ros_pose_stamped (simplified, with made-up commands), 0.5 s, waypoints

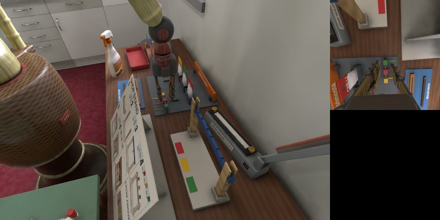R 578 167 746, 0 -1 -100, -94 -35 0, 32. Base. Camera 694 -404 1253, -15 69 -71, 99 16 -5
pose: {position: {x: 0.5784, y: 0.1674, z: 0.7459}, orientation: {x: 0.823, y: -0.569, z: 0.004, w: 0.002}}
gripper: {position: 0.0321}
base: {forward: 0.0000, left: 0.0000, turn_left: 0.000}

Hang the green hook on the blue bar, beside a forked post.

pose: {position: {x: 0.5793, y: 0.1666, z: 0.6998}, orientation: {x: 0.821, y: -0.571, z: 0.001, w: -0.001}}
base: {forward: 0.0000, left: 0.0001, turn_left: 0.000}
